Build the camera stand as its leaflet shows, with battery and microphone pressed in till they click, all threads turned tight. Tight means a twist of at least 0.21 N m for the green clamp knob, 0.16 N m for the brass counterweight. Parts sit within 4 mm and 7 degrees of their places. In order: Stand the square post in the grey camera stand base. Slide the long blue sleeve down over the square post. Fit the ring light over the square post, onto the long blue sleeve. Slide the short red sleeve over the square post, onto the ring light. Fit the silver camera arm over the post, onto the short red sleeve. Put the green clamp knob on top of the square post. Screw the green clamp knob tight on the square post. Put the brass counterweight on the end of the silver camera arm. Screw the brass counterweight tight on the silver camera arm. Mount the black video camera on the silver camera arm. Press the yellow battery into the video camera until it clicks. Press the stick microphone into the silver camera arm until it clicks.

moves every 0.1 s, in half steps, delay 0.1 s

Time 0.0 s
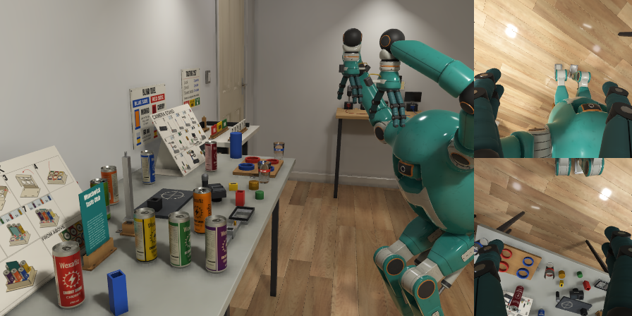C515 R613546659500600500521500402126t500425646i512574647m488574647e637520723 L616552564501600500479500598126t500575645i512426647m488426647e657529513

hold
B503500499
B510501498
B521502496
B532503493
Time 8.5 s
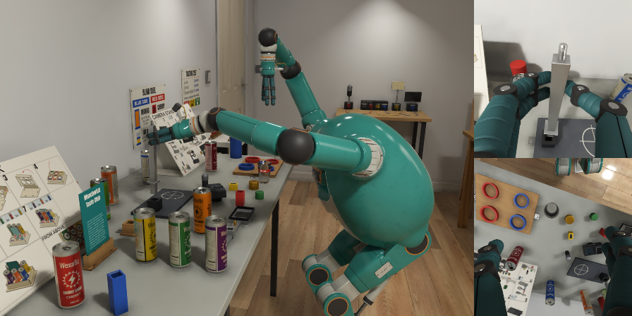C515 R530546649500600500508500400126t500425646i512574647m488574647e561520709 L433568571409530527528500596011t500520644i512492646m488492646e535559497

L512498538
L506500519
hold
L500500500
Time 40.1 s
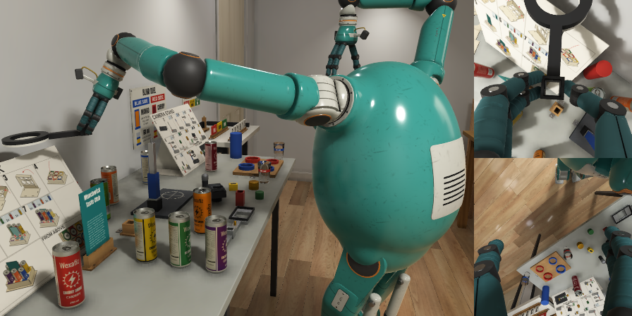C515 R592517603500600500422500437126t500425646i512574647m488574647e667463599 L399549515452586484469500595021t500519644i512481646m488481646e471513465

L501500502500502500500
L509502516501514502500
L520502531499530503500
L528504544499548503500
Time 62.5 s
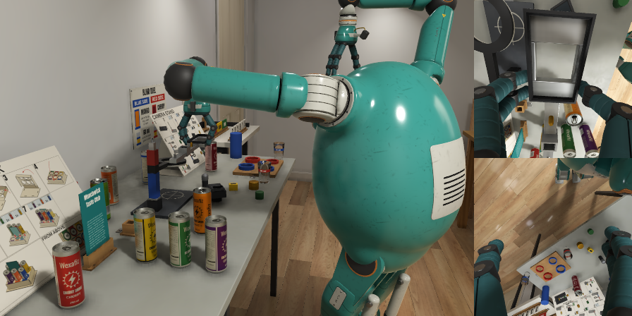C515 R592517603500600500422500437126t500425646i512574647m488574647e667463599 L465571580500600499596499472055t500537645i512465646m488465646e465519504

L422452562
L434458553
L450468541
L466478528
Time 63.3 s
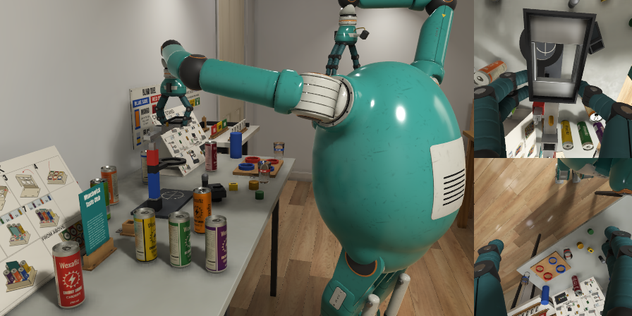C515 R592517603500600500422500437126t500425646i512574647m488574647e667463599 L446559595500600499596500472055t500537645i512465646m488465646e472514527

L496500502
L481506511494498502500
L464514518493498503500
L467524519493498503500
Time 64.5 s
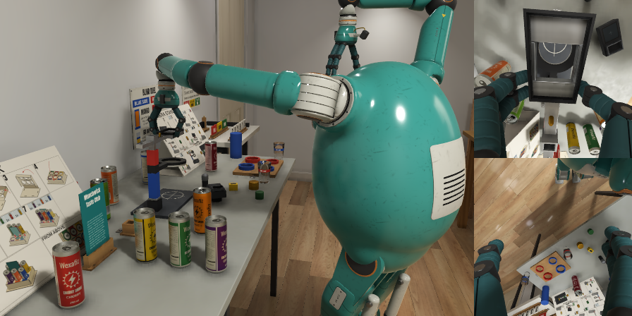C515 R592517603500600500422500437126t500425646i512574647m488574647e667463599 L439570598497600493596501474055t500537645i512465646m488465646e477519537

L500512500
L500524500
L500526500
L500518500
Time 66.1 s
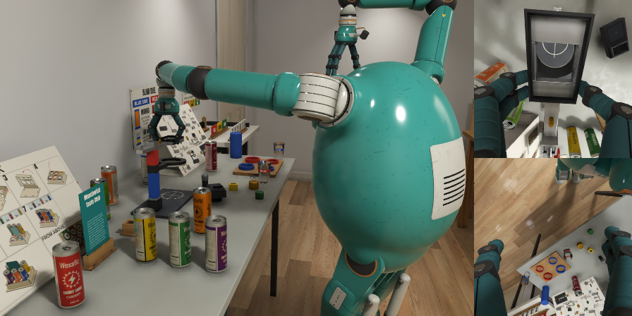C515 R592517603500600500422500437126t500425646i512574647m488574647e667463599 L439576598497600493596501474055t500538645i512465646m488465646e476522537

Lt500502500i500498500m500498500
Lt500503500i500497500m500497500
L500498500t500503500i500496500m500496500
Lt500510500i500490500m500490500
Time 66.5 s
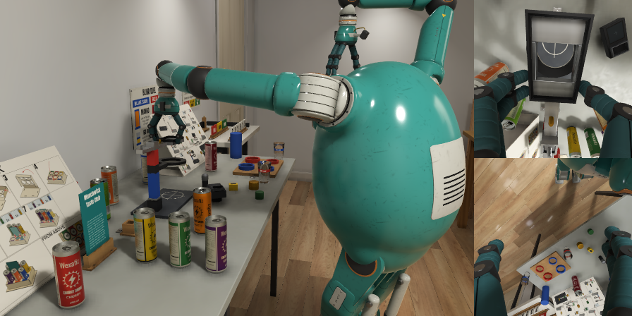C515 R592517603500600500422500437126t500425646i512574647m488574647e667463599 L439576598497600493596501474062t500541645i512462647m488462647e476522537

Lt500507500
L500490500i500494500m500494500
L501466502
L503444503500498500500t500494501i500505500m500505500
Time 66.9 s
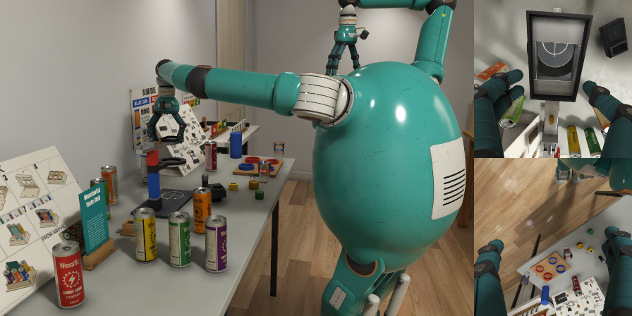C515 R592517603500600500422500437126t500425646i512574647m488574647e667463599 L439574598497600493596501474077t500548645i512454647m488453647e476521537

L512430502500496500500i500505500m500508500
L528442503500486500500m500505500
L559480505502468499500t500496500i500505500m500505500
L589518505502452499500t500496500i500505500m500504500
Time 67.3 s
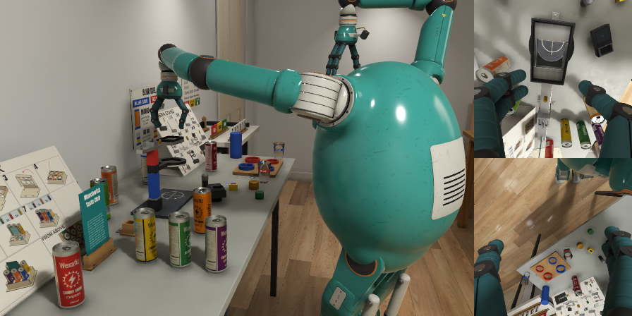C515 R592517603500600500422500437126t500425646i512574647m488574647e667463599 L443562599498600493598501481067t500542646i512458647m488459647e477515537

L606536502502444499500t500500499i500501500m500501500
L615542502504438498500t500490498i500508499m500508499
L620544505504436498500t500499500i500501500m500501500
L620544505504436500500t500490499i500508499m500508499
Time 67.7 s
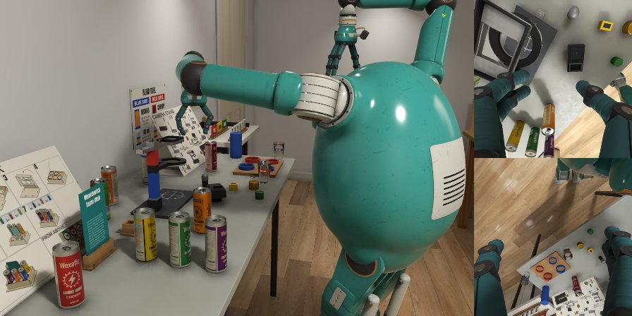C515 R592517603500600500422500437126t500425646i512574647m488574647e667463599 L466569600500600495597502523055t500537645i512464646m488464646e472518529

L620544505503436501500t500502501i500499500m500498500e500514504
L617544503502436499500e506512515
L618544505502436499500
L618542505503434501500
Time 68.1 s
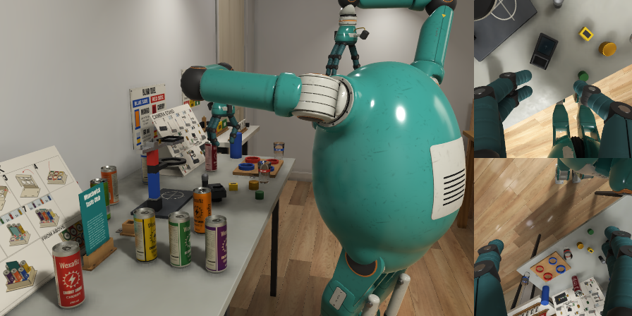C515 R592517603500600500422500437126t500425646i512574647m488574647e667463599 L491579601500600497577502564055t500536646i512465646m488464646e472522530

L618546505503434501500t500501500
L611550504503438501500
L589572503502452499500
L560592502502468499500
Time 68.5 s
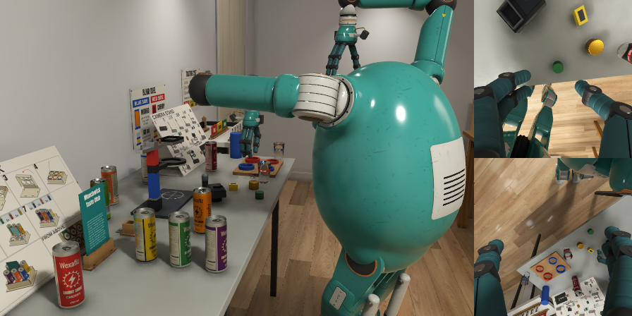C515 R592517603500600500422500437126t500425646i512574647m488574647e667463599 L516589602499600499541501591057t500538646i512464646m488463646e476526538

L529600501500482500500
L506590499
L497568499
L498546501
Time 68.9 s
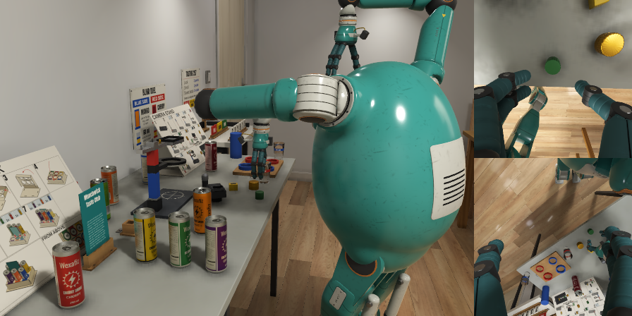C515 R592517603500600500422500437126t500425646i512574647m488574647e667463599 L521609602499600499530501595057t500538646i512464646m488463646e480538542

L500522500
L500508500
hold
hold
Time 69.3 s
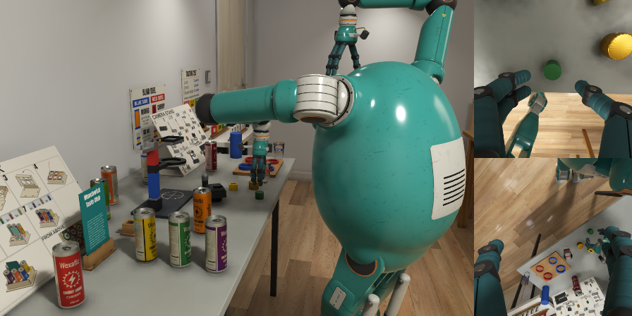C515 R592517603500600500422500437126t500425646i512574647m488574647e667463599 L521613602500600499530501595057t500538646i512464646m488463646e480541542

L498520501502500499500t500495500i500505500m500505500
L498540501
L497550499502498499500t500495500m500505500
L498546501t500495500i500505500m500505500
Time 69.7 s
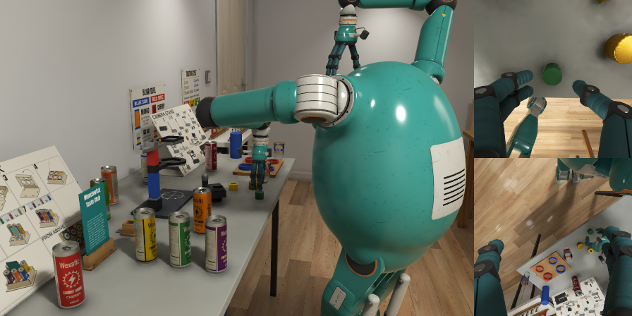C515 R592517603500600500422500437126t500425646i512574647m488574647e667463599 L521619602500600500530500595049t500534646i512467646m488467646e481544542

L500540500t500494500i500505500m500505500
L500532500t500494500i500505500m500505500
L500518500t500494500i500505500m500505500
Lt500494500i500505500m500505500
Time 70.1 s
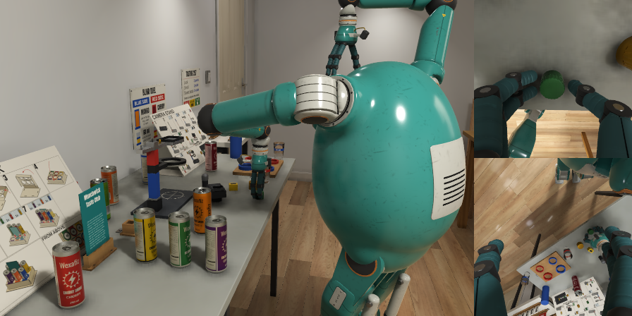C515 R592517603500600500422500437126t500425646i512574647m488574647e667463599 L521627602500600500529500596038t500527646i512473646m488472646e482549541

Lt500494500i500505500m500505500
Lt500494500i500505500m500505500
Lt500494500i500505500m500505500
Lt500499499i500504500m500499500
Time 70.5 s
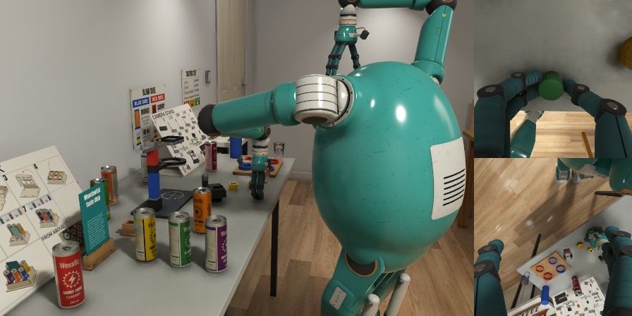C515 R592517603500600500422500437126t500425646i512574647m488574647e667463599 L521627602500600500529500596026t500521646i512478646m488477647e482549541

Lt500492497i500505499m500505499
Lt500477489i500516494m500518494
L500496500t500469485i500522491m500524491
L498474501500498500500t500472486i500522491
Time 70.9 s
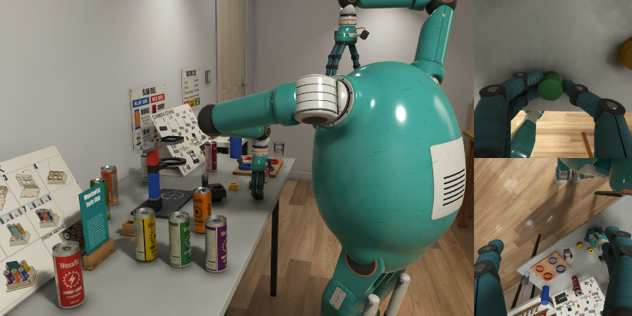C515 R592517603500600500422500437126t500425646i512574647m488574647e667463599 L521627602500600500529500596022t500519645i512480646m488478647e482549541

L493450499500492500500m500524490
L469434489500468500500i500522491
L443430479500440500500
L421426473500416500500
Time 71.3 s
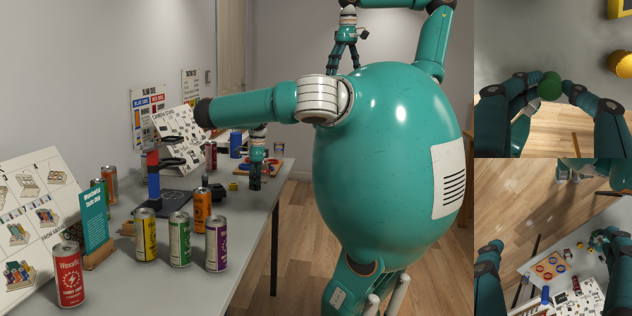C515 R592517603500600500422500437126t500425646i512574647m488574647e667463599 L516616601500600500513500599022t500518645i512480646m488478646e479544539

L410428469499402498500
L403430468499398498500t500471485i500523490m500525490
L402430466500396500500t500468482i500526488m500528488e469454439
L402428466500396500500t500465479i500529487m500531486
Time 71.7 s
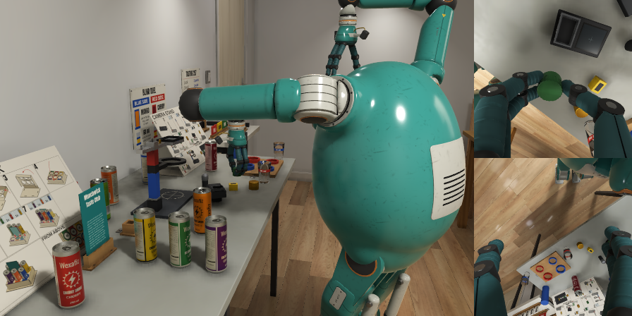C515 R592517603500600500422500437126t500425646i512574647m488574647e667463599 L497601594500600501445500583021t500518645i512480646m488478646e471536526

L403428468500396500500t500463478i500530486m500533485
L403428468499396498500
L403428468499396498500
L403428468500396500500t500466480i500528487m500531486
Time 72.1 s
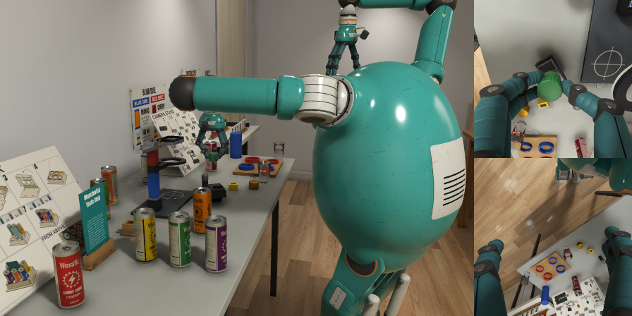C515 R592517603500600500422500437126t500425646i512574647m488574647e667463599 L476585587500600500402500521021t500517645i512480646m488478646e466527514

L403430468500396500500t500469483i500525489m500528488
L403430468500396500500t500474487i500521491m500524490
L403428468500396500500
L404428465500396500500
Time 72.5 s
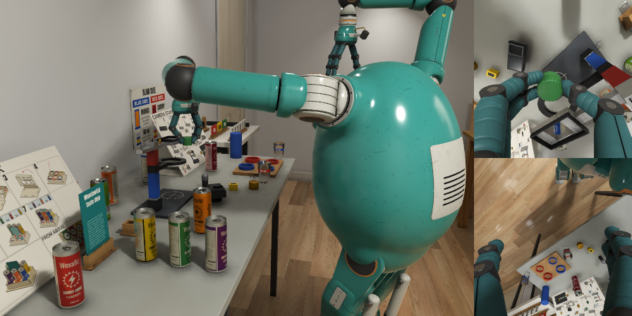C515 R592517603500600500422500437126t500425646i512574647m488574647e667463599 L455570580500600500416500446021t500518645i512480646m488478646e465519507

L405430467500398500500
L413436470500406500500
L426446476500420500500t500472485i500523490m500526489
L444460481498440501500t500468483i500526489m500529488
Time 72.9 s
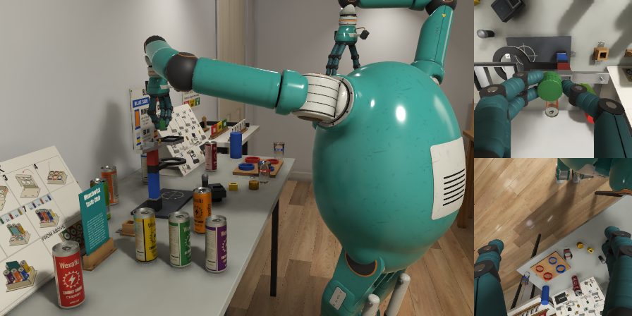C515 R592517603500600500422500437126t500425646i512574647m488574647e667463599 L436555573500600501472501404021t500518645i512480646m488478646e466513506

L462472488498458501500t500473487i500522491m500525490
L482486495500478500500t500474487m500524490
L495494498
hold
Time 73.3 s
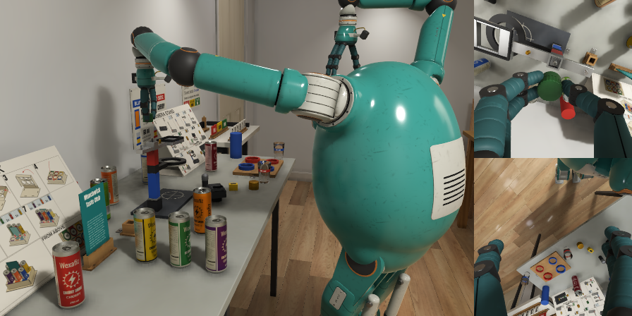C515 R592517603500600500422500437126t500425646i512574647m488574647e667463599 L429550571501600500499500400021t500518645i512480646m488478646e467510510

L500500500
L500504500
L506522498496502502500
L511542495
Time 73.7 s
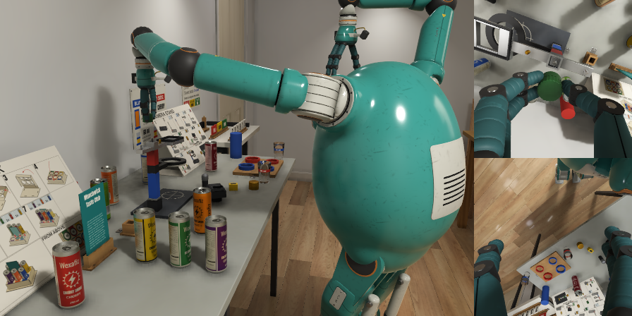C515 R592517603500600500422500437126t500425646i512574647m488574647e667463599 L429551571500600500498500400021t500518645i512480646m488478646e467510509

L514552496496500502500
L511550495
L506538498498500501500
L502526499
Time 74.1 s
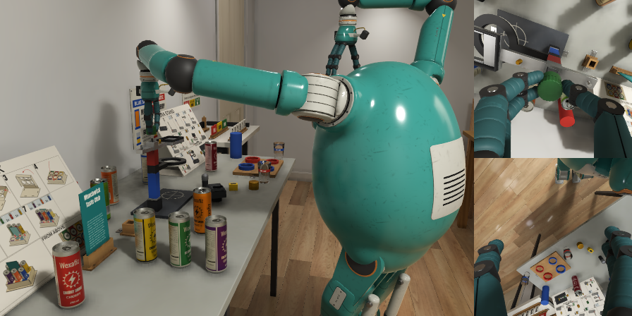C515 R592517603500600500422500437126t500425646i512574647m488574647e667463599 L431562569499600497498497400021t500518645i512480646m488478646e466514506

L501520502
L500518500
L499510498
hold
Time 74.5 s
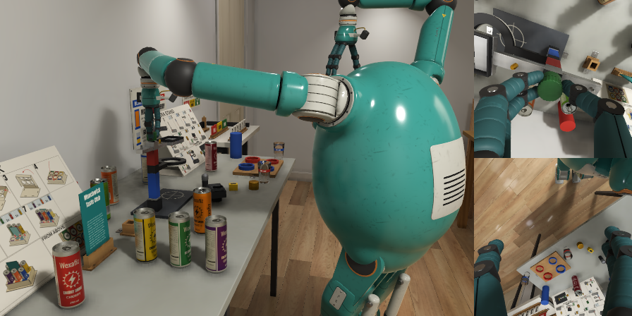C515 R592517603500600500422500437126t500425646i512574647m488574647e667463599 L431566570499600497498497400021t500518645i512480646m488478646e465516505

hold
L498500501500548500500
L498500501499596498500e500494500
L498500501497614499500
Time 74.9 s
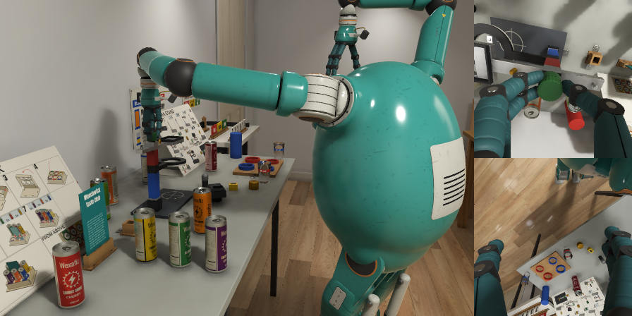C515 R592517603500600500422500437126t500425646i512574647m488574647e667463599 L431566569499600497475497403021t500518645i512480646m488478646e465516505

L498500501497616499500
L499500503497618497500
L499500503498618496500
L499500503498616496500
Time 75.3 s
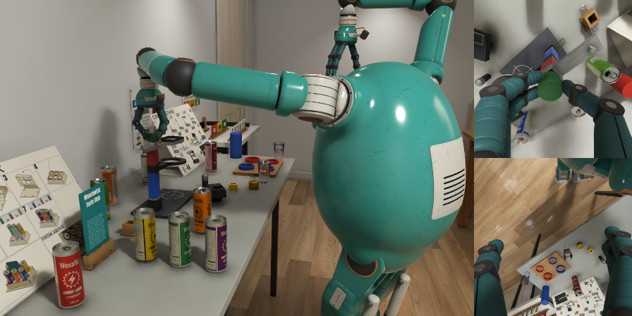C515 R592517603500600500422500437126t500425646i512574647m488574647e667463599 L431566570499600497410497456021t500518645i512480646m488478646e465516505

L499500503499616498500t500470485i500524490m500527488
L500500504497618499500t500474488i500521492m500524490
L502500504497618499500
L502500504499618498500t500474487i500521491
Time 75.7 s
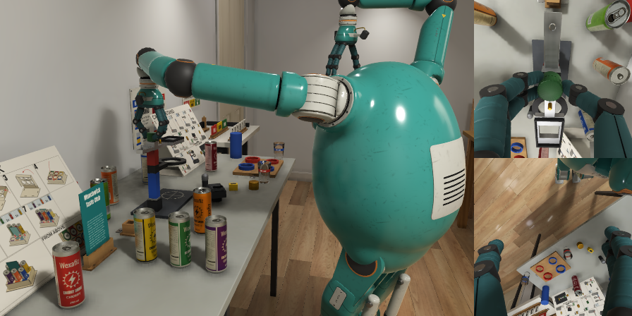C515 R592517603500600500422500437126t500425646i512574647m488574647e667463599 L430566570499600497408500539021t500518645i512481646m488478646e465517506

L502500504498618496500
L501500502497616497500
L503500501497616499500
L503500501499616498500
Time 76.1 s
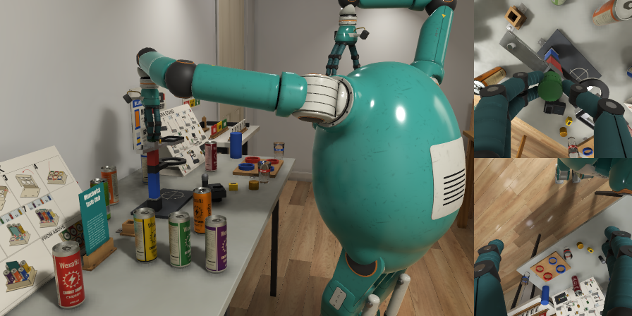C515 R592517603500600500422500437126t500425646i512574647m488574647e667463599 L431566571499600497470503595021t500518645i512481646m488478646e465517507

L503500501498618496500
L504500498498618496500
L504500498497616497500
L502500499497616499500
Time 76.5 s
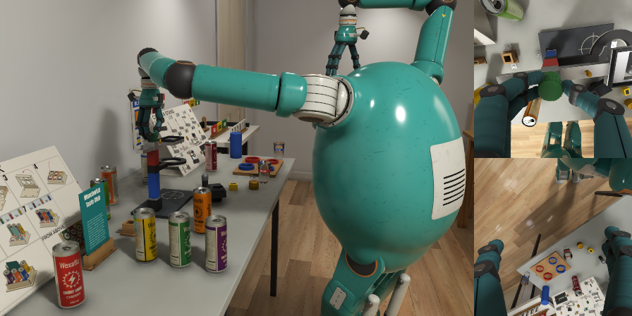C515 R592517603500600500422500437126t500425646i512574647m488574647e667463599 L431566571499600497553503585021t500518645i512481646m488478646e465518507

L502500499499618498500
L501500497498618496500
L500500496497616497500
L500500496497616499500
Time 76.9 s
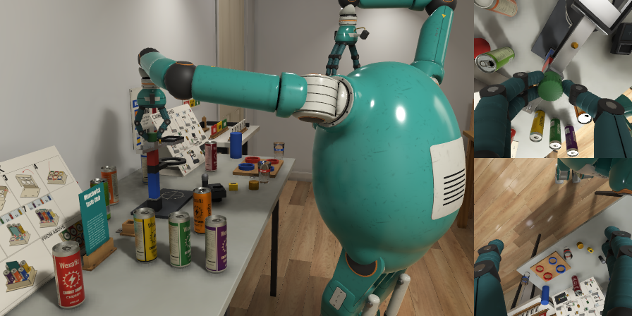C515 R592517603500600500422500437126t500425646i512574647m488574647e667463599 L432566571499600497599502515021t500518645i512481646m488478646e465518506

L500500496499616498500t500480491i500516494m500519493
L498500496498618496500t500493497i500506498m500507498
L498500496497610497500t500501500i500499500m500499500e502494499
L499500498499570498500t500502500i500498500m500498500
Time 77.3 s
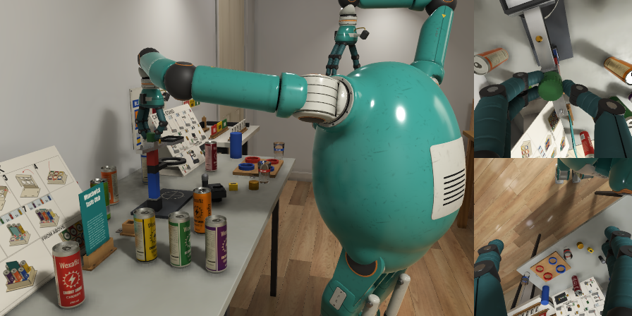C515 R592517603500600500422500437126t500425646i512574647m488574647e667463599 L432566570499600497576499436023t500519645i512480646m488478646e465519505

L500500500500518500500t500503500i500497500m500497500
L500502500501456502500t500503500i500496500m500496500
L501500502501408502500t500507500i500494500m500495500
L499500503502386504500m500497500
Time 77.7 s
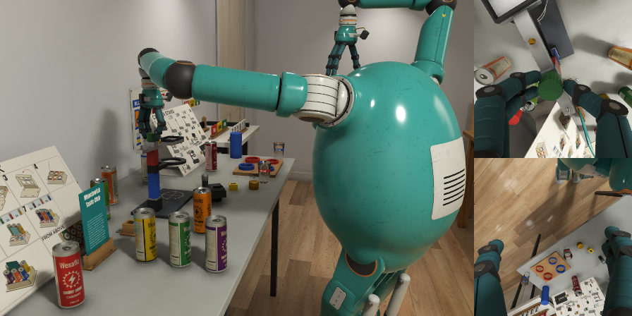C515 R592517603500600500422500437126t500425646i512574647m488574647e667463599 L432566570499600497578499438031t500523645i512476646m488474646e465518505

L500500504502382504500t500504500i500498500m500499500
L499500503503382503500m500501500
L499500503503380503500
L498500501503380501500
